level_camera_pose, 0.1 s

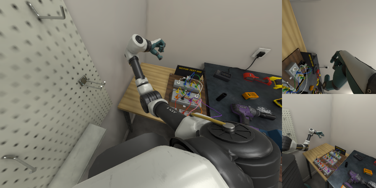R 148 349 577, 81 58 -11, 24 -15 96, 28, tips 16 17 106, 16 77 108, 6 44 74, -10 40 66, -22 39 59. Base. Head -22 53. Camera 666, 0 81 59, 100 0 0
R537587394581558489524485596028t500500500i500500500m500500500r500500500l500500500 B500500500 E500500

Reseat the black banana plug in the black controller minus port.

done
